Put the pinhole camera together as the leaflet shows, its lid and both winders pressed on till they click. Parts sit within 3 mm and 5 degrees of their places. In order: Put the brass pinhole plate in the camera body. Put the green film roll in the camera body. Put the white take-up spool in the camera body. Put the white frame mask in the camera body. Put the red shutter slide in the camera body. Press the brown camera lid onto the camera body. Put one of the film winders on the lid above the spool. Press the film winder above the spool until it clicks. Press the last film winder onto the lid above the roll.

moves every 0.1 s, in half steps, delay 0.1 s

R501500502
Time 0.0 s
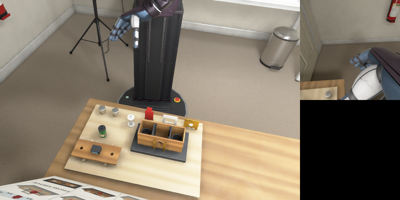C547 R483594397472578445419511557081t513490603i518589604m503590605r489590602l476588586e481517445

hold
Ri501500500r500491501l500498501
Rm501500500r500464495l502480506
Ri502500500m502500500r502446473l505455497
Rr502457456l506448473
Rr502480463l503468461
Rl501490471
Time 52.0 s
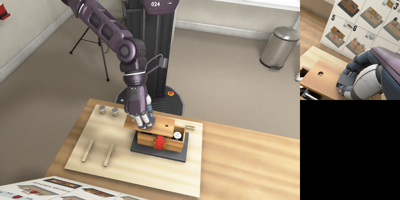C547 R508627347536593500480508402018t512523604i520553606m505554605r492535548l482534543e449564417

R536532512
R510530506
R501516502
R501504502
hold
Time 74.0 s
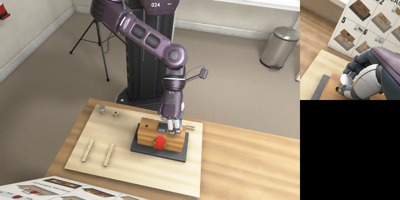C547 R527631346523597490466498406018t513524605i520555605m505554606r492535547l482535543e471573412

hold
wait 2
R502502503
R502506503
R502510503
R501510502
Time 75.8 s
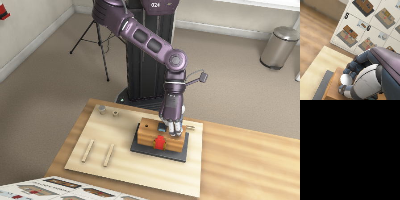C547 R527636346523597490466498406018t513524605i520555605m505555606r492535547l482535543e472575412

R501494502t500496500i500504500m500504500
R501482502t500496500i500504500m500504500
R499470498m500503500
R494474485i500501500r500500501l501498502
R492488473r500499505l500499504
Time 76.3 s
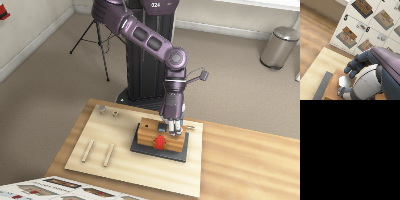C547 R527633346523597490466498406027t513519605i520559606m505559606r492535547l482535543e471574412

R494506476r500499504l500499504
R498516488
R502522499t500501500r500500504
R502522503l500500501
R503524501l500500501
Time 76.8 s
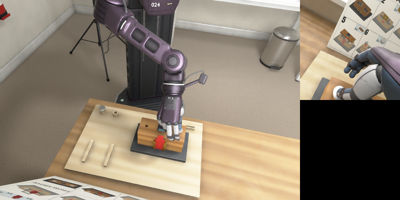C547 R526633342523597490466498406028t513519605i520560605m505560606r492534552l482533547e473575412

Rt499500500l500500501
Rl501500502
Rt498500500
Rm500500499
R500510500t498495500i500503500m500504499r500500501
R497494502t498494500
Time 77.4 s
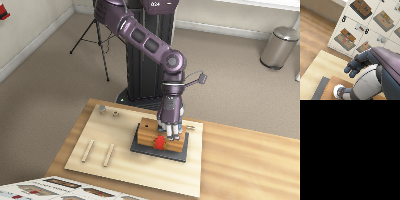C547 R526634342524597490466498406027t513520604i520560605m505559606r492534555l482533550e473576412

R474484515497498499500t497493500i500503500m500503500
R440484536497496495500t497494500e412470510
R403490556498494492500t500499500
R386498566498492492500t501501500
R380508569500492491500
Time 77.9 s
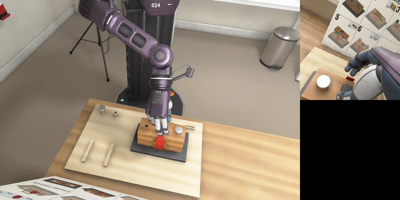C547 R515632347526596489468498405037t511513604i520563605m505563605r492534556l483533550e458571413

R383516570500492491500
R383520570500490491500
R380522569500490491500
R379524570500492491500t500501500
R380524569500492491500
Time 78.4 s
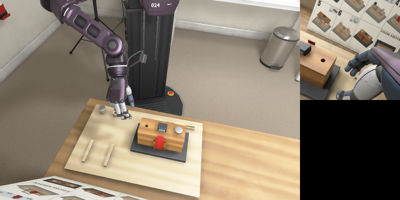C547 R486636364534594490475499403036t512515604i520563605m505563605r492534556l483533550e425574429

R387522565501492493500
R398520559501492493500
R422520548499494494500
R449522533
R476520518
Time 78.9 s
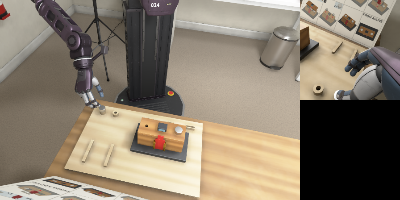C547 R460641379541591492481499402035t512515604i520563605m505563605r492534556l483533550e405578454

R492510507
hold
hold
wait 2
R502500499
R503500498
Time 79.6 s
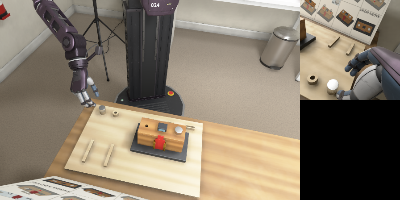C547 R456643381541591492482500402035t512515604i520563605m505563605r492534556l483533550e404579457

hold
hold
hold
R509512500500498500500
R517524497
R523536496
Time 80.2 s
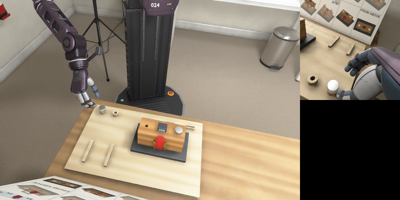C547 R457644380541591492482499402035t512515604i520563605m505563605r492534556l483533550e404579456

R525538495
R520536498
R513526499t500504500i500494500m500495500
R509516500
Rt500504500i500494500m500495500
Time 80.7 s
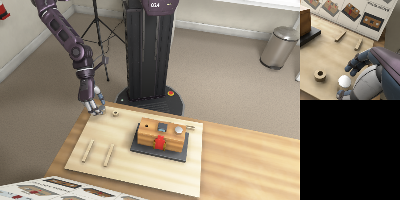C547 R462653379541591492483500402033t512516604i520562606m505562605r492534556l483533550e407581450

R503502501t500504500i500494500m500495500
Ri500494500m500495500
Rt500503500i500494500m500495500
Rt500501500i500494499m500495500
Ri499498499m500499500
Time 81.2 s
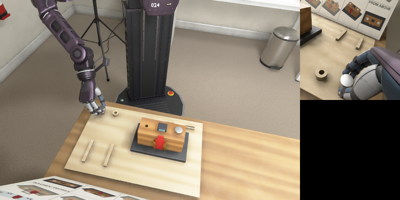C547 R462654379541591492483500402021t512521604i520553606m505554605r492534556l483533550e408582449

Rt501507499i499497499m500499499r500500499l500500499
Rt501509498m500498498r499500497l500500498
R503488501t501510498i499496499m500497499
R506470499t501508498i499495499m500496499l500500498
R524454485500502500500r500500498l500500498
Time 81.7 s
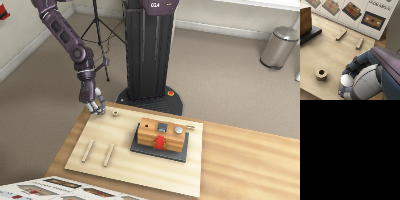C547 R462653379541591492482500402019t512522604i520552606m505554605r491534553l482533548e408582450

R551450467500506500500r500500498
R580446446500508500500
R598442434500510500500r500500498l500501498
R606440427500512500500e578474413
R608438426500514500500e589470414
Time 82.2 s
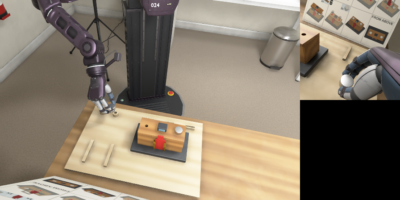C547 R475641370541591491478500403018t512522604i520552606m506553605r491534551l482534546e415578439

R605444430498512501500r500501499l500501499e592470423
R599454436498512501500
R579476449498510501500
R551504467
R524518485r500501499
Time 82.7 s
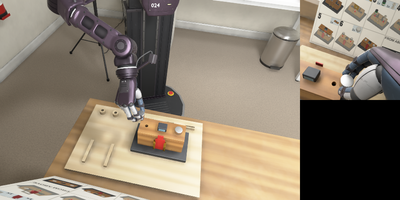C547 R500629353540591487468500405018t512522604i520552606m506553605r492535549l482535544e437573421

R509512495
R503504501
hold
R501500502500502500500
hold
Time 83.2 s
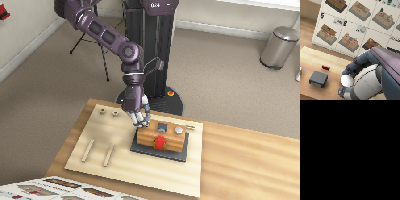C547 R503632351539591486467500406018t512522604i520552606m506553605r492536548l482535544e441574419

hold
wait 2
R500498504
hold
R500496504
hold
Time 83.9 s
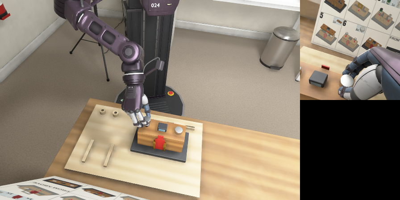C547 R503632351539591486466500406018t512522604i520552606m506553605r492536548l482535544e441574419

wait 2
R501500502
R504502503499500503500
R505506504501500506500
R504508503
R504510503
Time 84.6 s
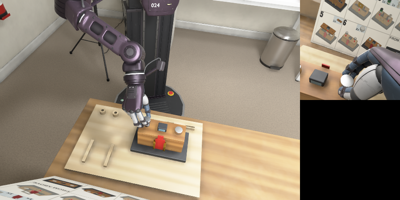C547 R503633351537592486466499406018t512522604i520552606m506553605r492536548l482535544e442574419

R501510502
R502510503
R501510502
R502510503
hold
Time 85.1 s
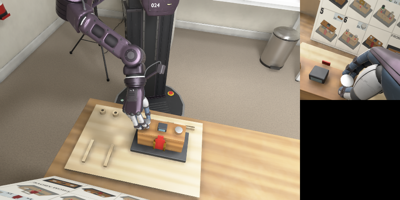C547 R503636351537592486466499406018t512522604i520552606m506553605r492536548l482535544e442576418

R502502503
hold
hold
R501502502t500504499i500498499m500498499
Rt500499500i500499500m500499500
Rt500498500i500502500m500502500
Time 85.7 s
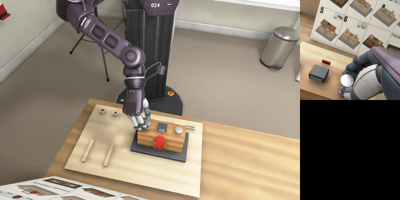C547 R503636351537592486466499406019t512521604i520552606m506553605r492536548l482535544e442576418

R501498502t500496500i500505500m500505500
R499484498
R498470492m500504501
R495476482t500502500i500505500m500502501r500500501l500500501
R492496477i500503499m500501500r500498503l500500502
